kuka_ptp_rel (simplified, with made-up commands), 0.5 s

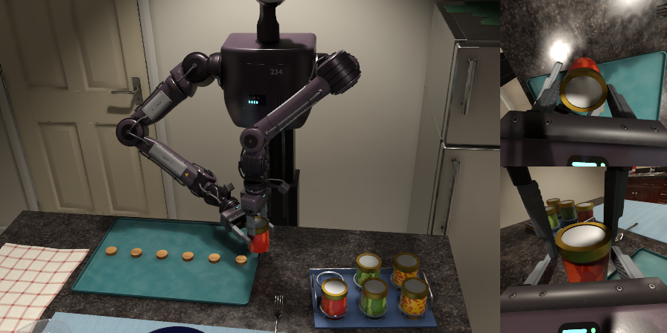R joints 31 50 -99 109 35 -1 -141, 400 0 104, 63 75 -21, 77 -64 -1, 84. L joints 112 2 -129 104 -49 12 -99, 402 -1 140, 0 1 -100, 95 -30 0, 69. Torso joints 919. Base. Camera 1720 225 1101, -85 -16 -49, -16 99 -4

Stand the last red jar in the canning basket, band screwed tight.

R: PTP_REL {A1 -0.74, A2 4.55, A3 -1.01, A4 2.75, A5 1.08, A6 2.23, A7 -0.59}
L: PTP_REL {A1 2.45, A2 8.23, A3 -0.68, A4 1.24, A5 -2.14, A6 1.75, A7 -7.43}
L: GRIP(56.1)
